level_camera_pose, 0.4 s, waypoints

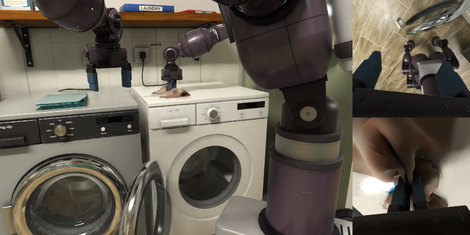R -26 185 1277, 0 100 0, 96 0 28, 9. L -194 90 757, -1 100 0, 74 1 67, 94. Camera 1056, -1 25 97, 100 3 0
R494546569500600500596500528009 L452522439499600500574501567094

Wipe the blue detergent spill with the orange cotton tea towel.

R495547562500600500596500528004 L452523439499600500574501567094
